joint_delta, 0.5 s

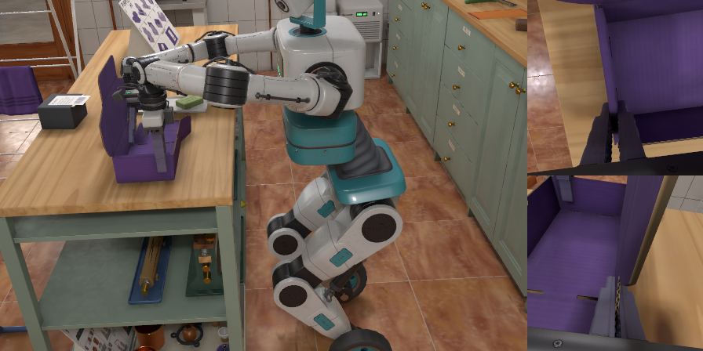R joints 78 29 -80 60 -50 65 -72, 592 -30 21, -1 82 -57, 100 -1 -3, 2. L joints 116 37 -113 98 -71 82 55, 472 183 46, 0 1 -100, 0 -100 -1, 9. Torso joints 212. Base. Camera 254 1517 762, -3 -87 -50, -100 6 -4

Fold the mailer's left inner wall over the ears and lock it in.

R496501501501501497496498 L490500496501492486511497 B500500500
